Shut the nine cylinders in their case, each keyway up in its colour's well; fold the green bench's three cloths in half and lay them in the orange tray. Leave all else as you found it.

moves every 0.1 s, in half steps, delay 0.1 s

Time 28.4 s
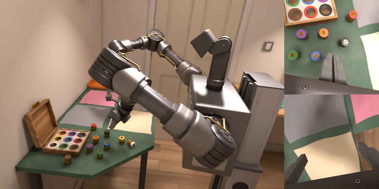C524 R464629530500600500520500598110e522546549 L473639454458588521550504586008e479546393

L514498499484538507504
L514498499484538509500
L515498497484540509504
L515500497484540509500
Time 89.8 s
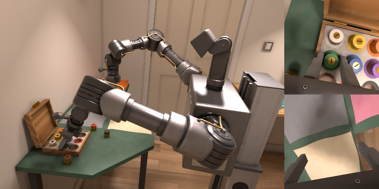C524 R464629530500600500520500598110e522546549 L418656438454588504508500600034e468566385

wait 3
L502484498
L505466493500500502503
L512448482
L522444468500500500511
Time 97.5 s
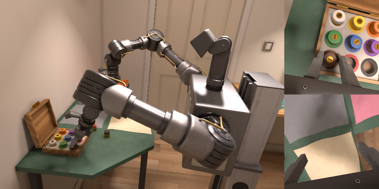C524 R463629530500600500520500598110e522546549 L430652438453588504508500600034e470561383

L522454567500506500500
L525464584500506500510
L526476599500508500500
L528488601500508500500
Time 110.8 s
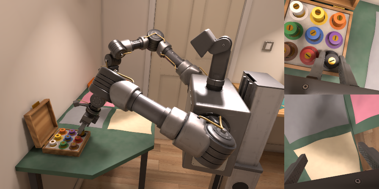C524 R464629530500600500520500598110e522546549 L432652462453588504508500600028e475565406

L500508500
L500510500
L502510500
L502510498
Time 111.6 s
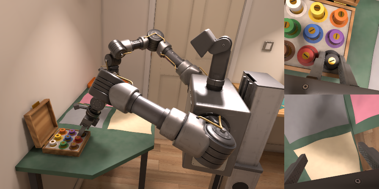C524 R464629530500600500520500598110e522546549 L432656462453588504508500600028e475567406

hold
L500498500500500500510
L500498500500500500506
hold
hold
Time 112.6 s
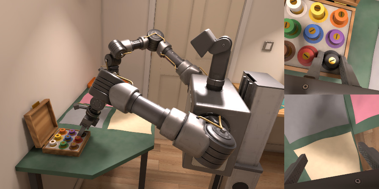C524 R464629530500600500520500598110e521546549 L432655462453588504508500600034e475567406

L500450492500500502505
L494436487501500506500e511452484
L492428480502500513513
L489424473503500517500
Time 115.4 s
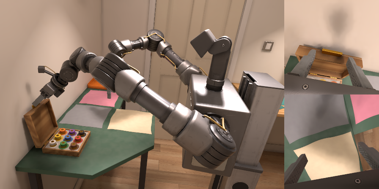C524 R464629531500600500520500598110e522546549 L390608453430571505508500600067e479553402

hold
hold
L496506501
L490512500
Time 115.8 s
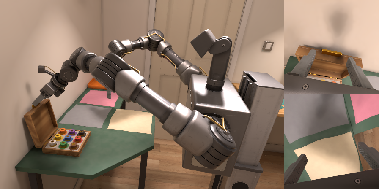C524 R464629530500600500520500598110e522546549 L390608453430571506508500600067e479553402

L486518501
L484520501500500500497
L483518503
L484516501
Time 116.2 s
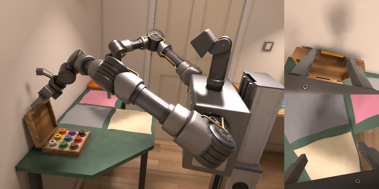C524 R464629530500600500520500598110e522546549 L387611453430571505508500600064e478556404

L487514502
L490510500
hold
hold
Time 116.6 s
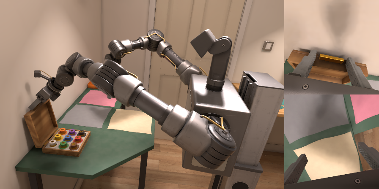C524 R464629530500600500520500598110e522546549 L385613453430571506508500600064e478559406

hold
L500502500500500500497
hold
hold
L500502498500500500497
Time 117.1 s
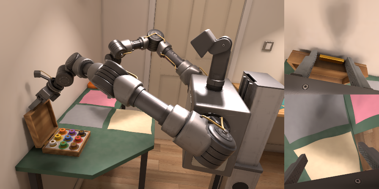C524 R464629530500600500520500598110e522546549 L385613453429571506508500600061e478560406

hold
L500502500500500500497
hold
L500502500500500500497
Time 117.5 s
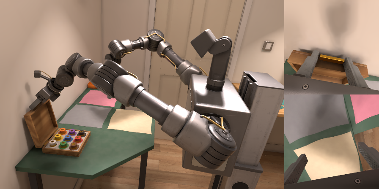C524 R464629530500600500520500598110e522546549 L385613453429570506508500600055e478559406

hold
L500502498500500498497
hold
L500502498500500500497
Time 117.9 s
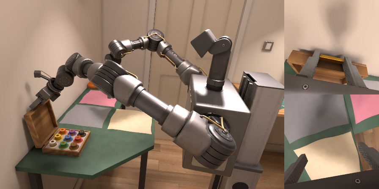C524 R464629531500600500520500598110e522546549 L385613453429571506508500600050e478559406

L500502498500500500500
hold
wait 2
L504502499
L511500498
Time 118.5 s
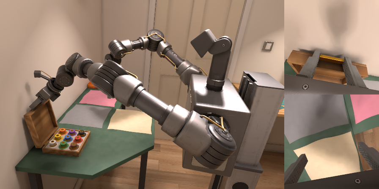C524 R464629531500600500520500598110e522546549 L385613453429570506508500600050e477559406

L519498497500500500500
L527496497500500500500
L533496496500500500500
L540496495500500500500
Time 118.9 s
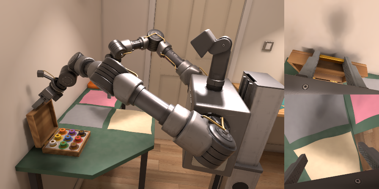C524 R464629530500600500520500598110e522546549 L389612453428570506508500600050e477557403

L546498494500500502500
L550500495
L552502494500500502500
L554504494
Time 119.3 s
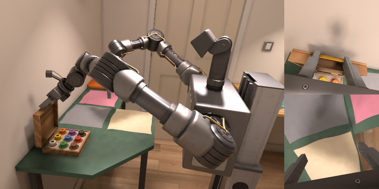C524 R464629530500600500520500598110e522546549 L397612452427568506508500600050e478551398

L556508494500500502500
L558510495500500502500
L556514494500500502500
L554518494500500502500
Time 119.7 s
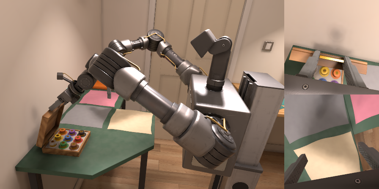C524 R464629530500600500520500598110e522546549 L408613452425566506508500600050e479547394

L554520494500500502500
L552524494500500502500
L550526493500500502500
L548530495500500502500
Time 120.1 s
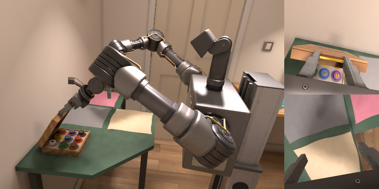C524 R464629531500600500520500598110e522546549 L419617451424565506508500600050e479545393

L548532495502500502500
L546536494500500502500
L543538496499500504500e509498526
L542540496e518494536
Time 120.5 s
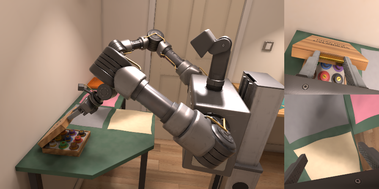C524 R464629531500600500520500598110e522546549 L428623450423563506508500600050e479546395

L538542495501500504500e514500535
L536544495e506512532
L533548496500500502500
L529548495500500502500
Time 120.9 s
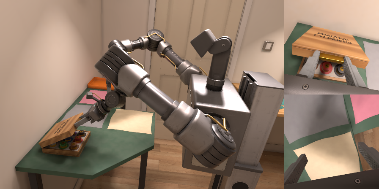C524 R464629531500600500520500598110e522546549 L435632449421561507508500600050e482547401

L525548497501500504500
L521546496
L517544497
L515540497500500502500
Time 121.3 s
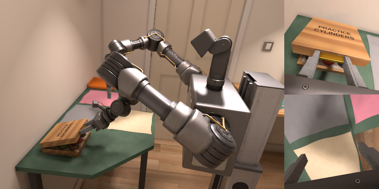C524 R464629531500600500520500598110e522546549 L440641449420559507508500600050e482553408

L511536498
L509532498500500502500
L507526497
L505522497500500502500
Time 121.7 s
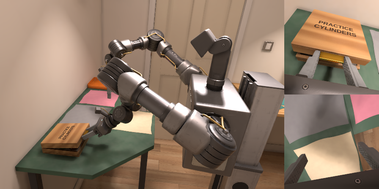C524 R464629531500600500520500598110e522546549 L442648449419558507508500600050e481559412

L504516499
L502512498
L502508498
hold
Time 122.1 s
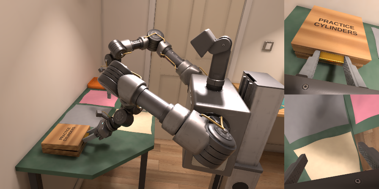C524 R464629531500600500520500598110e522546549 L442651449418557507508500600050e481562415

hold
hold
L500502498
L502504498
L502506498
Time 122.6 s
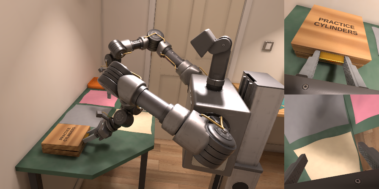C524 R464629531500600500520500598110e522546549 L443652449418557507508500600050e481562415

hold
L500504498500500500500
hold
L500502498
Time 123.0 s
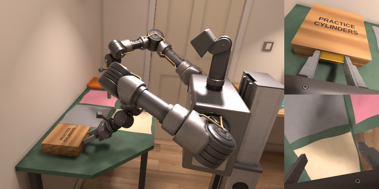C524 R464629531500600500520500598110e522546549 L443653449418557507508500600050e481563415

hold
hold
L500500498500500500518
hold
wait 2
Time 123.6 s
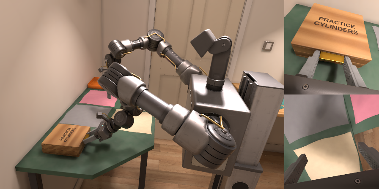C524 R464629531500600500520500598110e522546549 L443653449418557507508500600057e481564415

hold
hold
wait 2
R510492512502506502500 L513490498
R521482526503512507500 L523482498500500498500e517476509
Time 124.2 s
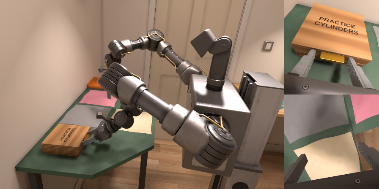C524 R464629531500600500521500598110e522546550 L443652448418557507508500600068e481563415

R535470543504518511500 L533476500500502492500e522456504
R545464553506522513500 L536474501497504483500e521440488
R551458563510528514500 L539472497497504475500e507436463
R556454570510532514500 L540470495496506467500e497440440
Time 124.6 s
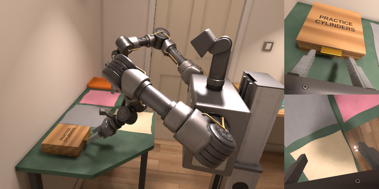C524 R471623539493600504532499595110e530544556 L449648448422563507510501600068e484556416

R557450574509532516500 L543466498495506462500e491446429
R559452574509532516500e591482538 L547462499495508462500e493450428
R561452577511534516500e592478528 L551456501495508462500
R559450574509534516500e587482525 L551452499495508462500
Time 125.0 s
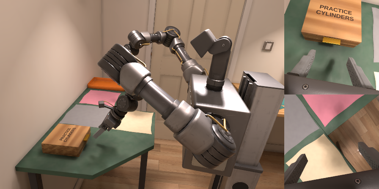C524 R482614554484598512552498585110e547541566 L458642448440579508514501599068e484545404

R554454567510530514500 L547452499495506464500
R549460562508526514500 L543454500496506467500
R541468553508522512500e554502514 L536462501497504473500
R531476539505516507500e542494506 L529470499497504481500
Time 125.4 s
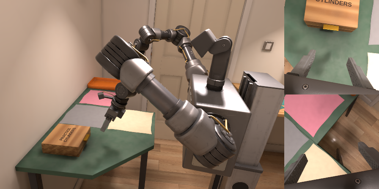C524 R492606567477595521568500573110e563539571 L467632448460591508519500598068e484538393

R516484521504510503500 L516482499498502489500
hold
hold
hold
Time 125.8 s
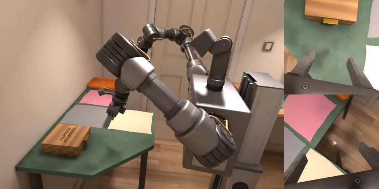C524 R495603571476594525573500569110e569539572 L470629448466594507520500598068e485535390

hold
hold
hold
R500498498
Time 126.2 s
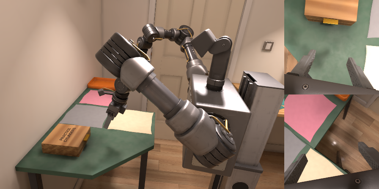C524 R495603571477594525573500569110e568538572 L470629448466594507520500598068e485536390

hold
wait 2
R496504487500490498497 L499498496498508498500
R491508472501478496494 L498498491496516497500
R485512459503468494500 L496498487494524497500
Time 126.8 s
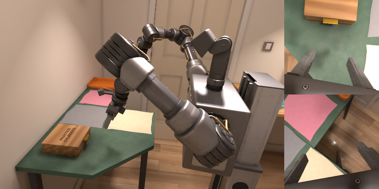C524 R495603569476594524570499572104e568538571 L469629448467594507523501597068e485536389

R483514452503464494496 L497498483494526497497
R481516450501460492500 L497496483494530497500
R481516448501458492496e478492488 L497496483494530497500
R482516446501458492500e476490485 L497496485493530495500
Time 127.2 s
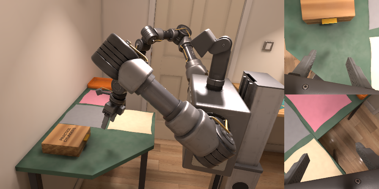C524 R491606560475595519550495587096e565538570 L469629445470595510541503591065e484535384

R484516444501460492496e474490485 L497496483493530495500
R484516444501460492500e472492485 L497494483495530495500
R484516444501458492496 L497496483494532497496
R485514442501458492500 L499496484493532497500
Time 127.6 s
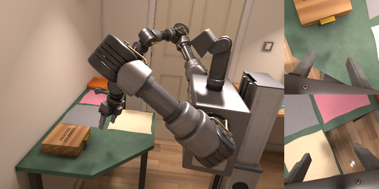C524 R488609549476596514524492597088e560536567 L468628442476596511558506581065e483535379

R487514441501458492496 L499496484493532497500
R487514441501458492500 L497494483495530495500
R487514439501458492496 L497496483495530495500
R488514437501460492500 L497496483493530497500
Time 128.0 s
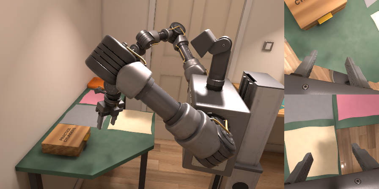C524 R485612538478597509495490599080e553535564 L468627438481597511575507566061e482535374

R488514437501460492496e465488471 L497496483493530497497e505492487
R489514439501460492500 L497496483494530497500
R489514439501458492496 L497496481495532495500
R492512435501458492500 L497496481493532495500
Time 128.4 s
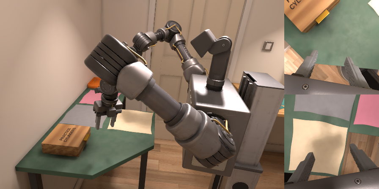C524 R483615526481598505468489594072e546533558 L467626435485598511587508549058e483535370

R490512435501458492496 L495496481493530497500
R492512435501458492500 L497496483493530497500
R492512435501460492496e459492458 L499496484494530497496
R492512433501460492500e460490454 L497496483495530495500
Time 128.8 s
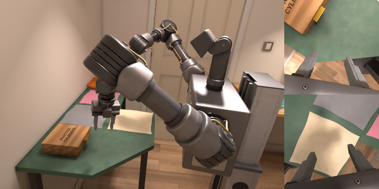C524 R481618513486599501442491581064e538532552 L467626432490599509595507529058e483534368

R493512431501458492496e460492452 L497496481495530495500
R495512430501458492500 L495496481493530497500
R495512430501458492496 L497496481493532497500
R495510430501460492500 L497494483493532497500
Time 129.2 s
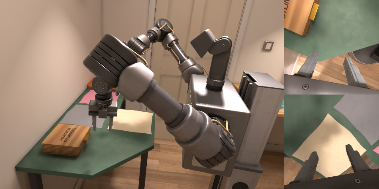C524 R480620500491600500422493562056e530530543 L466625428494600506599505509054e483534366

R495510430501460492496 L497494481493530497497
R495512430501460492500 L497496481494528497500
R496510434501462492500e468496441 L497496483494528497500
R499508443501468494500 L499496486495524495500
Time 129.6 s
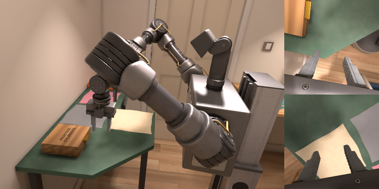C524 R479622486497600499408498538052e522530532 L466624425498600503599503488051e484532366

R498506455501474496500 L498498489494520497500
R501504474500484498500 L499498494
R500502490500492498497
R500500500500498500497 L500498500500502500500
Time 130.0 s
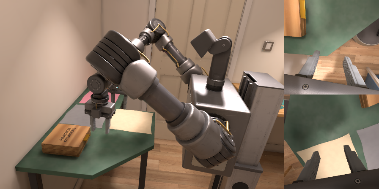C524 R479623479500600500403500523052e518530524 L465624423500600500597500477051e485532366

R500500500500500500497
hold
hold
hold
hold
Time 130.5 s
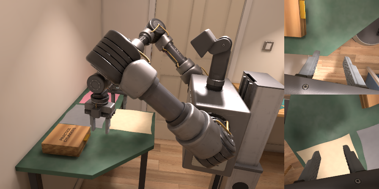C524 R479623479500600500403500523049e518530523 L465623423500600500597500476051e485532366

hold
R500500502
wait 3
B500500498
B500500494
B500500486
B500500478
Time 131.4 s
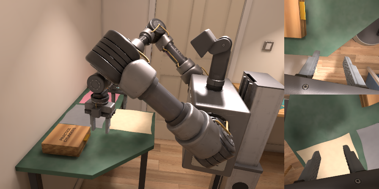C524 R479623480500600500403500524049e519530524 L465624424500600500597500475051e485532367

R502500502 L502500502 B500500471
B500500464
R502500502 L502500502 B500500457
L500500502 B500500450
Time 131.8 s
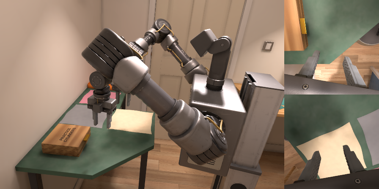C524 R484623489500600500405500532049e526530529 L465624435500600500594500467051e480532375

B500500444
R502500502 B500500439
B500500434
R502498500500502500500 B500500430
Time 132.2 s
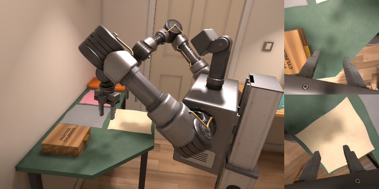C524 R496624506500600500412500547049e543530538 L468624455500600500588500452051e473532392

L502500500 B500500425
B500500420
R502500502 B500500417
L502498502 B500500416
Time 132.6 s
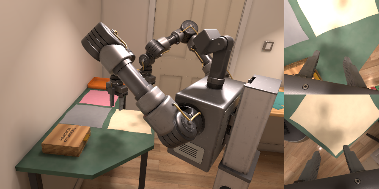C524 R515623524500600500425500566049e567530545 L477624481500600500575500434051e468532418

B500500413
B500500411
B500500411
B500500412
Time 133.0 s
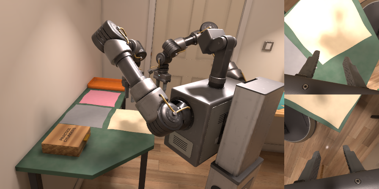C524 R541623539500600500444500583049e597530546 L494624507500600500556500417051e470532448

B500500412
B500500413
B500500414
B500500417
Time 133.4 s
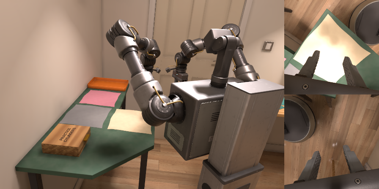C524 R571623547500600500466500594049e626530540 L516624528500600500534500406051e478532476

B500500420
B500500425
B500500429
B500500434
